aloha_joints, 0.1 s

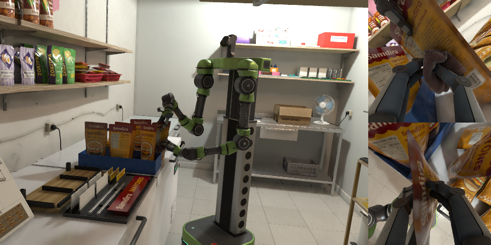R joints 5 1 139 47 -112 103, 467 -177 1080, 42 1 -91, 3 -100 0, 0, tips 0 -8 148, 12 0 144, -12 5 147. L joints -28 -8 89 84 -51 -51, 458 -141 977, 57 -76 33, -42 -60 -68, 0, tips 0 10 144, 12 -7 147, -12 -6 147. Torso joints 680. Base. Camera 1457 1576 1477, -55 -82 -17, -83 55 6
[-0.491, -0.140, 1.548, 1.460, -0.897, -0.897, 0.00, 0.000, 0.010, 0.144, 0.012, -0.007, 0.147, -0.012, -0.006, 0.147, 0.095, 0.016, 2.418, 0.814, -1.955, 1.793, 0.00, 0.000, -0.008, 0.148, 0.012, 0.000, 0.144, -0.012, 0.005, 0.147, 0.680, 0.000, 0.000, 0.000]

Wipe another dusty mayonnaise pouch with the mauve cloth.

[-0.454, -0.055, 1.270, 1.589, -0.955, -1.141, 0.00, 0.000, -0.010, 0.134, 0.012, 0.013, 0.137, -0.012, 0.013, 0.138, 0.095, 0.020, 2.424, 0.820, -1.956, 1.799, 0.00, 0.000, 0.018, 0.133, 0.012, -0.013, 0.138, -0.012, -0.012, 0.138, 0.681, 0.000, 0.000, 0.000]
